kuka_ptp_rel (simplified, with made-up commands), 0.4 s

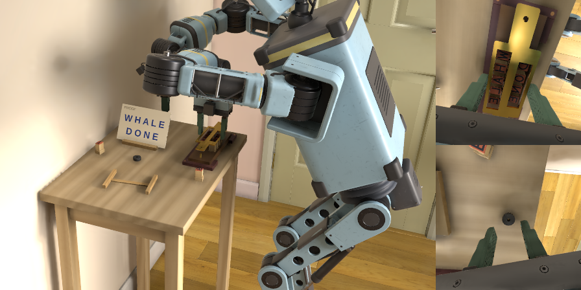R joints 125 15 -106 83 -82 77 -130, 545 -51 59, 0 -1 -100, 29 -96 1, 39. L joints 128 21 -106 126 -91 75 12, 350 50 62, 1 0 -100, -100 2 -1, 62. Torso joints 379. Base. Camera -129 1587 863, 25 -85 -46, -95 -31 5

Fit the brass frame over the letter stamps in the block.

R: PTP_REL {A1 -0.01, A2 -0.05, A3 0.00, A4 -0.05, A5 0.01, A6 0.02, A7 0.00}
L: PTP_REL {A1 -0.65, A2 0.68, A3 -0.32, A4 0.07, A5 -0.97, A6 -0.77, A7 0.03}
L: GRIP(54.1)
